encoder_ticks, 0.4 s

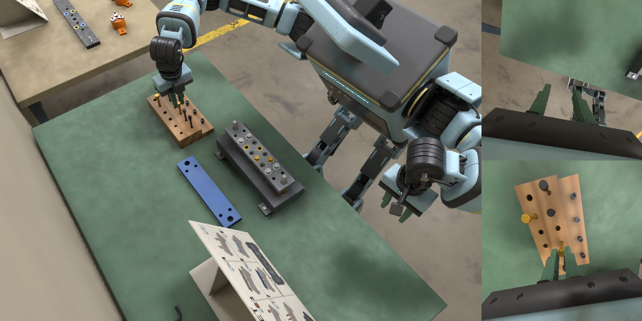R joints 150 58 -113 96 -75 90 -49, 524 -369 104, 0 0 -100, -100 10 0, 12. L joints 145 73 -85 126 112 -108 57, 371 333 173, 0 1 -100, 0 -100 -1, 42. Torso joints 341. Base. Camera 916 437 1028, -35 -44 -82, -76 65 -3
3752,2711,759,3142,1190,3069,1486,12,3698,2874,1085,3484,3326,819,2700,42,341,0,0,2048

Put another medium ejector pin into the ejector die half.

3777,2701,781,3118,1209,3115,1478,0,3698,2874,1085,3485,3326,820,2699,42,341,0,0,2048
